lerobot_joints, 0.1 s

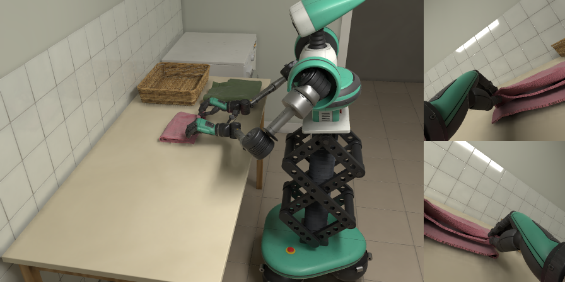R joints 31 43 -63 101 -55 -52 114, 571 -134 45, 77 12 -63, 64 -11 76, 0, tips 13 42 124, 22 53 126, 2 52 127, -13 47 121, -28 49 109. L joints 50 33 -87 96 -46 -69 115, 578 61 49, 78 -7 -62, -62 -12 -77, 0, tips 19 -39 125, 22 -55 127, 2 -50 126, -13 -47 122, -28 -49 109. Torso joints 266. Base. Camera 53 1724 1046, 21 -83 -52, -97 -22 -4
{"right_j1.pos": 30.5, "right_j2.pos": 42.6, "right_j3.pos": -63.2, "right_j4.pos": 101.4, "right_j5.pos": -55.2, "right_j6.pos": -52.0, "right_j7.pos": 113.6, "right_grip.pos": 0, "right_thumb_x.pos": 13.1, "right_thumb_y.pos": 41.7, "right_thumb_z.pos": 123.9, "right_index_x.pos": 22.3, "right_index_y.pos": 52.7, "right_index_z.pos": 126.4, "right_middle_x.pos": 2.0, "right_middle_y.pos": 52.4, "right_middle_z.pos": 127.1, "right_ring_x.pos": -13.0, "right_ring_y.pos": 47.2, "right_ring_z.pos": 121.4, "right_little_x.pos": -27.6, "right_little_y.pos": 48.6, "right_little_z.pos": 109.4, "left_j1.pos": 50.3, "left_j2.pos": 32.9, "left_j3.pos": -86.8, "left_j4.pos": 95.6, "left_j5.pos": -45.7, "left_j6.pos": -69.1, "left_j7.pos": 115.3, "left_grip.pos": 0, "left_thumb_x.pos": 19.4, "left_thumb_y.pos": -39.0, "left_thumb_z.pos": 125.2, "left_index_x.pos": 22.0, "left_index_y.pos": -55.3, "left_index_z.pos": 127.1, "left_middle_x.pos": 1.7, "left_middle_y.pos": -50.2, "left_middle_z.pos": 126.3, "left_ring_x.pos": -12.9, "left_ring_y.pos": -47.3, "left_ring_z.pos": 121.9, "left_little_x.pos": -27.6, "left_little_y.pos": -49.3, "left_little_z.pos": 109.4, "t1.pos": 265.8, "forward.pos": 0.0, "left.pos": 0.0, "turn_left.pos": 0.0}

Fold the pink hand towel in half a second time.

{"right_j1.pos": 30.4, "right_j2.pos": 42.5, "right_j3.pos": -63.2, "right_j4.pos": 101.4, "right_j5.pos": -55.5, "right_j6.pos": -52.0, "right_j7.pos": 113.7, "right_grip.pos": 0, "right_thumb_x.pos": 21.0, "right_thumb_y.pos": 81.2, "right_thumb_z.pos": 100.5, "right_index_x.pos": 17.9, "right_index_y.pos": 25.7, "right_index_z.pos": 112.3, "right_middle_x.pos": 5.2, "right_middle_y.pos": 37.4, "right_middle_z.pos": 118.9, "right_ring_x.pos": -12.9, "right_ring_y.pos": 47.6, "right_ring_z.pos": 121.1, "right_little_x.pos": -27.6, "right_little_y.pos": 48.6, "right_little_z.pos": 109.4, "left_j1.pos": 50.3, "left_j2.pos": 33.0, "left_j3.pos": -87.0, "left_j4.pos": 95.6, "left_j5.pos": -46.1, "left_j6.pos": -69.2, "left_j7.pos": 115.2, "left_grip.pos": 0, "left_thumb_x.pos": 21.8, "left_thumb_y.pos": -82.2, "left_thumb_z.pos": 100.2, "left_index_x.pos": 17.8, "left_index_y.pos": -24.3, "left_index_z.pos": 111.7, "left_middle_x.pos": 5.5, "left_middle_y.pos": -36.5, "left_middle_z.pos": 118.5, "left_ring_x.pos": -12.9, "left_ring_y.pos": -47.2, "left_ring_z.pos": 121.9, "left_little_x.pos": -27.6, "left_little_y.pos": -49.2, "left_little_z.pos": 109.4, "t1.pos": 265.8, "forward.pos": 0.1, "left.pos": 0.0, "turn_left.pos": 0.0}
